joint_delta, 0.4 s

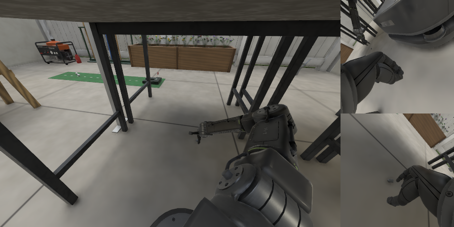R joints 24 90 -65 93 36 -40 96, 381 -604 89, 0 1 -100, 57 -82 -1, 32, tips 13 9 104, 13 69 105, 5 37 63, -8 33 56, -18 33 50. L joints 67 66 -91 116 108 -59 -73, 359 188 157, 1 0 -100, 34 94 0, 0, tips 13 -35 104, 20 -42 105, 5 -42 105, -8 -34 51, -18 -34 47. Torso joints 16. Base. Head -45 35. Camera 113 -63 703, 58 -58 -57, -71 -71 0

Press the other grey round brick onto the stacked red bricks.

R501494502483503492498499t500500500i500500500m500500500r499500499l500500500 Lt500496499i500502499m500502499r500500500l500500500 B500500500
